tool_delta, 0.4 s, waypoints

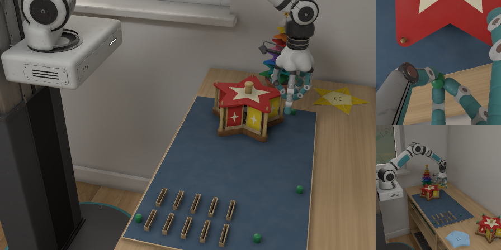R 298 639 1150, 0 100 -1, 100 0 6, 13, tips 0 -13 147, 91 -29 145, 8 12 146, -9 13 147, -90 -29 145. Base. Camera 1561, 0 54 84, 100 0 0

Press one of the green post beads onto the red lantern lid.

R587511500500501500487t500509496i500500500m496494496r505493496l500500500 B500500500
